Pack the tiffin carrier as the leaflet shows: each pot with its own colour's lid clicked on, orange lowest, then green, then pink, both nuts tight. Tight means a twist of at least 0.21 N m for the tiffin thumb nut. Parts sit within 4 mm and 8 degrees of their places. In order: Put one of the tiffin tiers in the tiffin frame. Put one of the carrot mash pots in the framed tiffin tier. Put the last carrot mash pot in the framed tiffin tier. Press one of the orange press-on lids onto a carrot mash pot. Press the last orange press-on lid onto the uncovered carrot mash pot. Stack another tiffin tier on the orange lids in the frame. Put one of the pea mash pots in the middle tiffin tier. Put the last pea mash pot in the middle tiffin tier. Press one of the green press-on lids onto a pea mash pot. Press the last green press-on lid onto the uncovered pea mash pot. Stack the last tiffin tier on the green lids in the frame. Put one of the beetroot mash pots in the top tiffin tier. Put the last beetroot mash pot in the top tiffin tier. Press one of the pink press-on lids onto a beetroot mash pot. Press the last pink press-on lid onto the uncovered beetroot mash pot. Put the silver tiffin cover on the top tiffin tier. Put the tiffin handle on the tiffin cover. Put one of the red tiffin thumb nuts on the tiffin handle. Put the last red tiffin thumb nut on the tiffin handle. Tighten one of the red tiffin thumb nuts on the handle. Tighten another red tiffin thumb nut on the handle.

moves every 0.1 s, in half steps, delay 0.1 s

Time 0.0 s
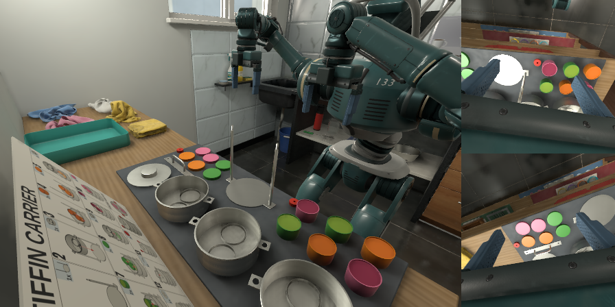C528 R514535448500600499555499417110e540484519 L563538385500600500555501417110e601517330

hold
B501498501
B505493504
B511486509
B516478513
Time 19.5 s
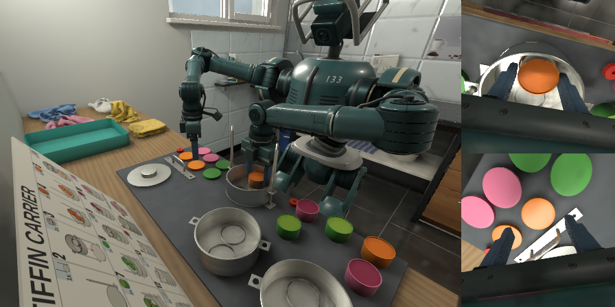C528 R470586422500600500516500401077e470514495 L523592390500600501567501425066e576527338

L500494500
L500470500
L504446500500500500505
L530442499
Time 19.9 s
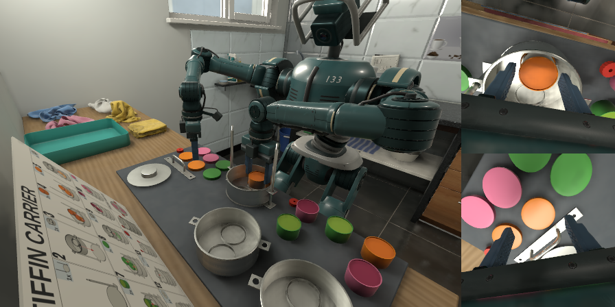C528 R470586422500600500516500401077e470514495 L523586390500600501566501425069e577524338

L560454500e539468480
L586478492e559478470
L597500484
L599510468
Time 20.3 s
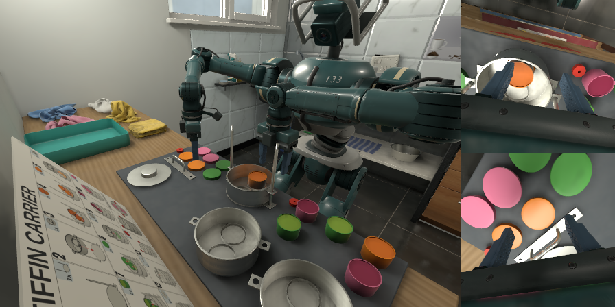C528 R470586422500600500516500401077e470514495 L539580389499600501566501425071e589520332

L592510450
L579510431
L567508417
L556506410e620510487
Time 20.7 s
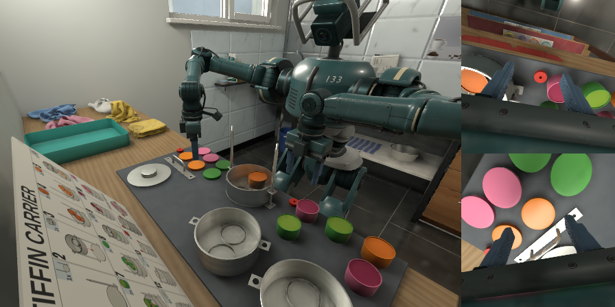C528 R470586422500600500516500401077e470514495 L556582375499600501567501425071e612523324

L552506408e616510497
L550506406e610514506
L548504404e603518512
L548504404e591514518
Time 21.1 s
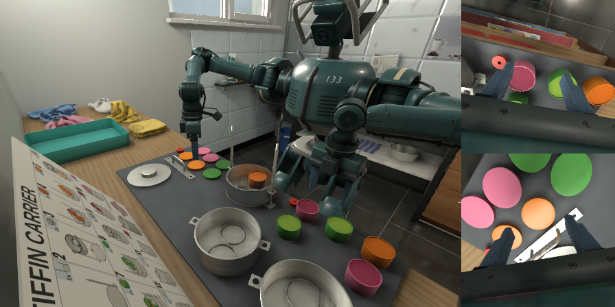C528 R470586422500600500516500401077e470514495 L567583355499600501566501425071e636526325

L548504406498500500500e583512523
L550504406
L550504408
L541506422
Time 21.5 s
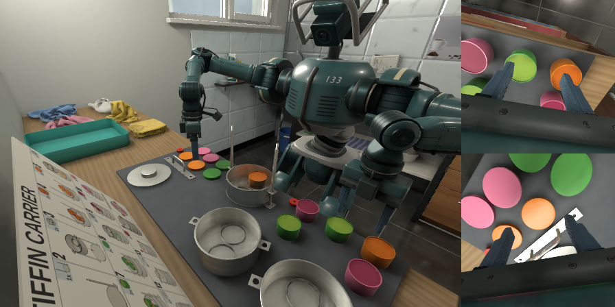C528 R470586422500600500516500401077e470514495 L577584335499600500566501425071e653529330

L530504441
L517502467
L506500488
hold
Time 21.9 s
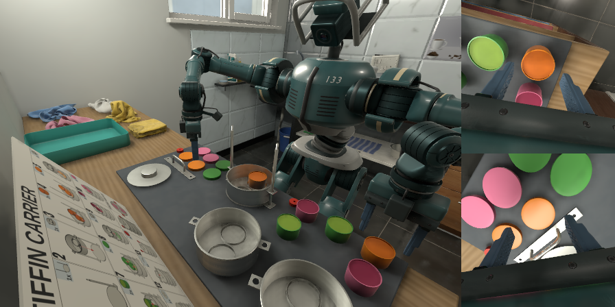C528 R470586422500600500516500401077e470514495 L581585327499600500566501425071e657530332

hold
L500522502
L500544502
L500550502
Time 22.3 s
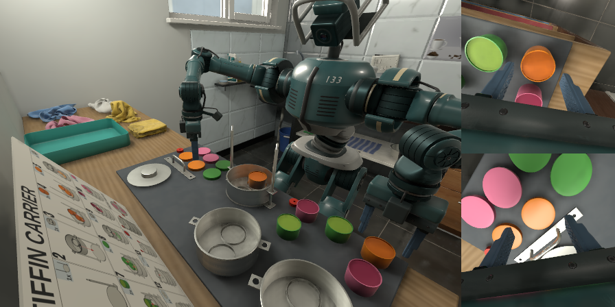C528 R470586422500600500516500401077e470514495 L581589327500600500567500425071e656531332

L498538502500500500478
L498522500
L500510500
hold
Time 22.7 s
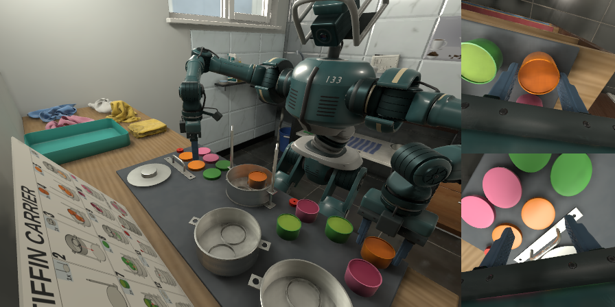C528 R470586422500600500516500401077e470514495 L581594327500600500567500425056e656532332

hold
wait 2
L498472504500500500490
L496440510
L485418527
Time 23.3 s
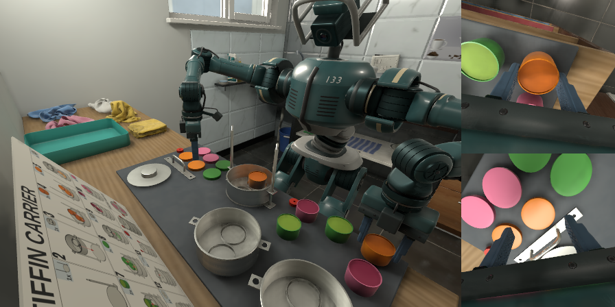C528 R470586422500600500516500401077e470514495 L581589328499600500566500425056e656531332

L474416549e472470489
L461432572e455466482
L454450588e439468478
L450466594e425474477
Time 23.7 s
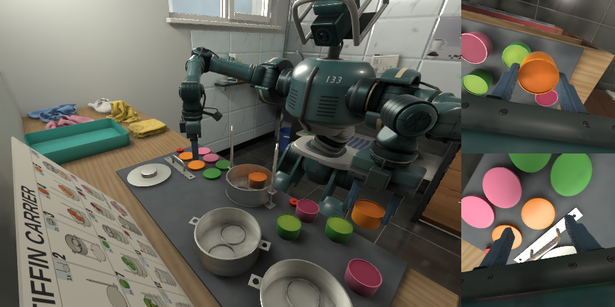C528 R470586422500600500516500401077e470514495 L573574342500600499566500425056e647525328

L450470596
L450474596
L448474596
L448472596e392460500
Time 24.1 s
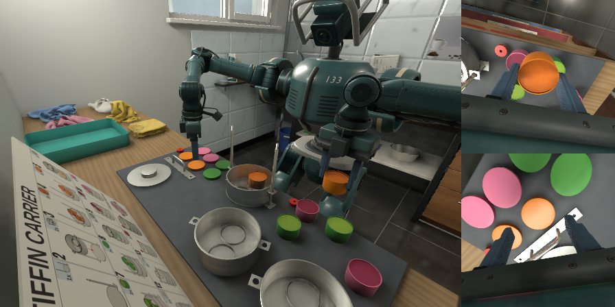C528 R470586422500600500516500401077e470514495 L563568362500600499566500425056e628518325

L446472598e388452511
L442470592
L433466581
L420460559
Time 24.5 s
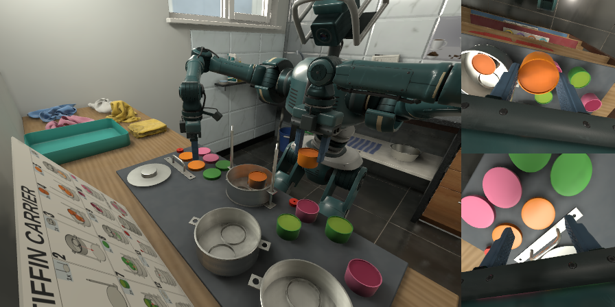C528 R470586422500600500516500401077e470514495 L551562382500600500566500425056e604509329

L407456538
L402452510
L399454486e441480534
L397466472e445486534
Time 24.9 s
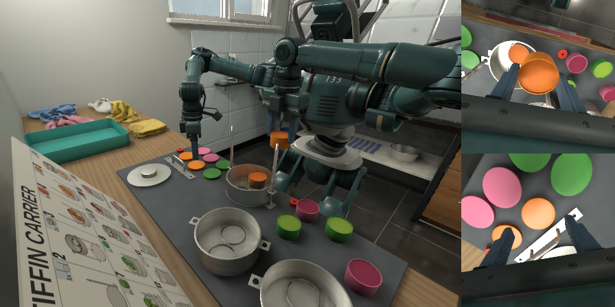C528 R470586422500600500516500401077e470514495 L531552385500600501566500425056e588504337

L399486470
L411526472
L431566477
L461596486
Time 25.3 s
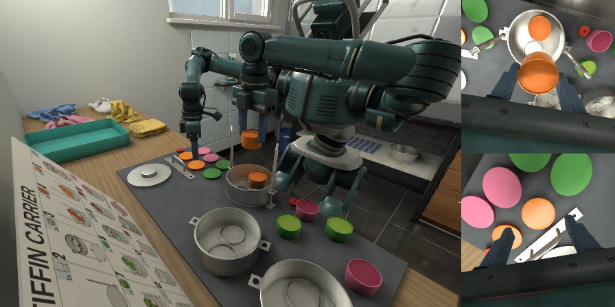C528 R470586422500600500516500401077e470514495 L512556380500600501567500425056e577508342

L484608493
L498596496
L502574498
L502540500
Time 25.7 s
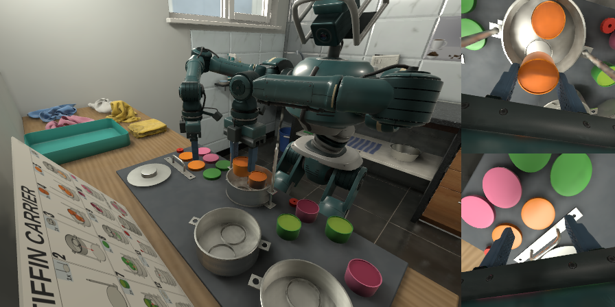C528 R470586422500600500516500401077e470514495 L510575379500600500566500425056e575518341

hold
hold
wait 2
R500518500 L500522498
R500536500500498500500 L500544498e500512498
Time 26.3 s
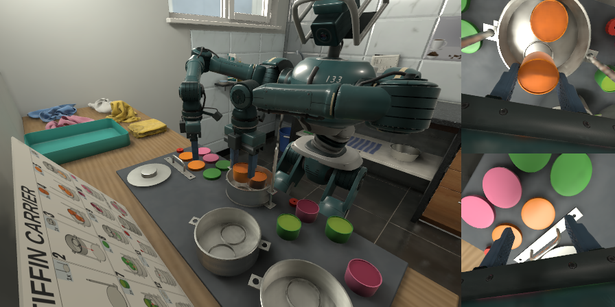C528 R470586422500600500516500401077e470514495 L510577379500600500566501425056e574519340

R500550500 L500558498e498520498
R500552498 L500554500
R500546500 L502544502
R500532500500500500478 L500528502
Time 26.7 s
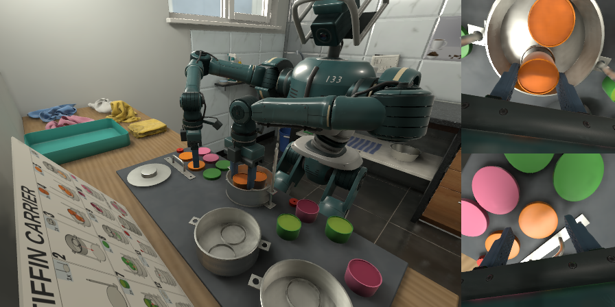C528 R470596422500600501516500401077e469519493 L510589379500600500566500425056e574524340

R500516500 L500514500
R500506500
hold
hold
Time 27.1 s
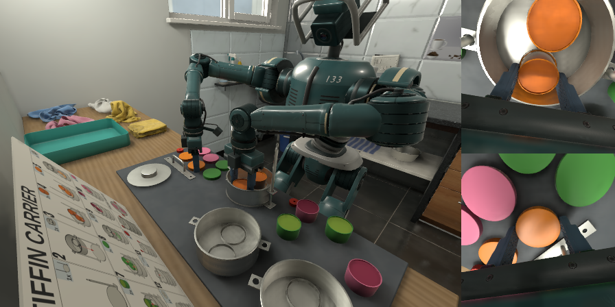C528 R470600422500600500516500401062e469520493 L510592379500600500566500425056e573525340

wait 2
R498500500500500500490 L500500500500500500515
L500500500500500500510
R500500500
L500494500
